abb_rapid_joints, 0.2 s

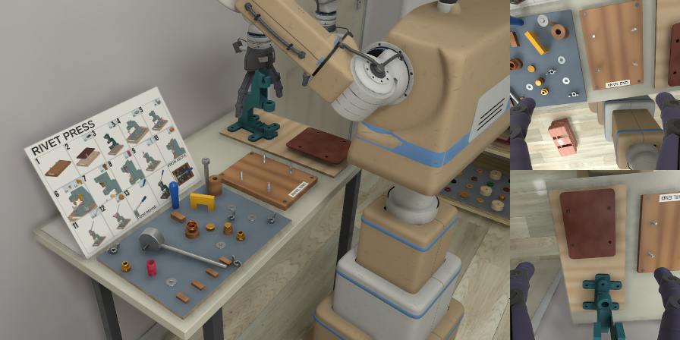R joints 123 7 -115 94 -68 30 86, 394 -114 268, 0 0 -100, 0 100 0, 126, tips 0 -74 146, 0 74 147. L joints 127 18 -114 105 -69 30 -94, 374 168 286, 0 0 -100, 0 -100 0, 126, tips 0 75 146, 0 -74 147. Torso joints 559. Base. Camera -400 1007 853, 57 -60 -56, -73 -68 0
T_ROB_R: MoveAbsJ [122.6,6.9,-114.7,93.7,-67.5,30.3,85.9], vmax, fine, tool0;
T_ROB_R: g_MoveTo 126.1;
T_ROB_R: Set_thumb [0.0,-74.4,146.1];
T_ROB_R: Set_index [0.0,73.6,146.7];
T_ROB_L: MoveAbsJ [126.7,17.9,-114.1,105.2,-69.3,29.8,-94.5], vmax, fine, tool0;
T_ROB_L: g_MoveTo 126.1;
T_ROB_L: Set_thumb [0.0,74.6,146.0];
T_ROB_L: Set_index [0.0,-74.0,146.6];
Set_torso [559.1];
Set_base [0.0,0.0,0.0];

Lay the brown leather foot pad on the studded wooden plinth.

T_ROB_R: MoveAbsJ [122.7,7.0,-114.6,94.0,-67.6,30.2,86.1], vmax, fine, tool0;
T_ROB_L: MoveAbsJ [126.8,18.0,-113.9,105.5,-69.3,29.7,-94.3], vmax, fine, tool0;
Set_base [18.3,2.0,-2.0];
